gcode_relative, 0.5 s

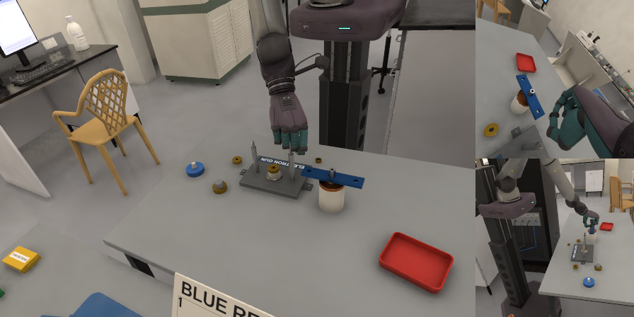R 521 134 145, 5 4 -100, 74 67 7, 2, tips 18 33 106, 19 56 108, 7 44 66, -10 41 59, -21 41 53. Base. Camera 1027 426 578, -58 -56 -60, -60 79 -15

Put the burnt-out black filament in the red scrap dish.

G91 G1 X23.4 Y103.0 Z-22.2 A0.1 B-0.3 C2.0 S0.0
M100 (ring) 0.1 0.9 0.0
